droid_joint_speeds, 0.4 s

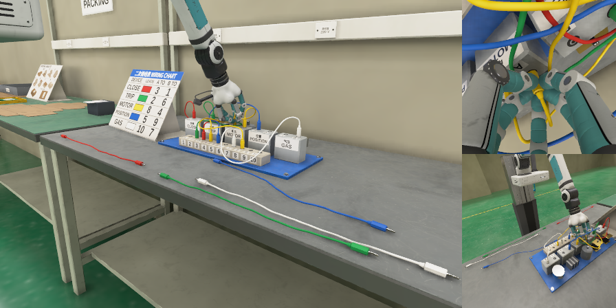R joints 4 64 82 -2 3 6, 785 -55 114, 52 -4 -86, 85 -12 52, 7, tips 0 -15 141, 12 -3 146, 7 8 144, -6 7 145, -11 -4 146. Torso joints 851. Camera -80 -672 302, 77 57 -29, 59 -80 2

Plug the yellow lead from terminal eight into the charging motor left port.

[0.00, -0.05, 0.05, 0.00, -0.01, 0.00, 0.82, 0.000, -0.020, 0.013, 0.047, -0.017, 0.018, 0.026, 0.035, 0.018, -0.029, 0.036, 0.019, -0.046, -0.014, 0.016, 0.001]
